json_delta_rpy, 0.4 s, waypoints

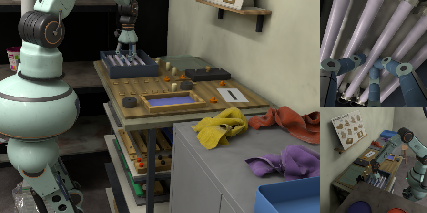R 382 341 49, 0 1 -100, 100 -2 0, 9, tips 0 -22 147, 6 5 146, -6 5 146. Base. Camera -3 -1356 495, 29 88 -37, 95 -30 3

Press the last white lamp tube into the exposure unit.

{"arm": {"position": {"x": 0.0, "y": 0.2, "z": -1.4}, "rotation": {"roll": -0.3, "pitch": 0.4, "yaw": 0.5}, "grip": 0.00, "thumb": {"thumb_x": 0.0, "thumb_y": 7.7, "thumb_z": -3.1}, "index": {"index_x": -3.6, "index_y": -3.7, "index_z": -3.6}, "middle": {"middle_x": 3.1, "middle_y": -3.7, "middle_z": -3.6}}, "base": {"forward": 0.1, "left": 0.1, "turn_left": 0.0}}
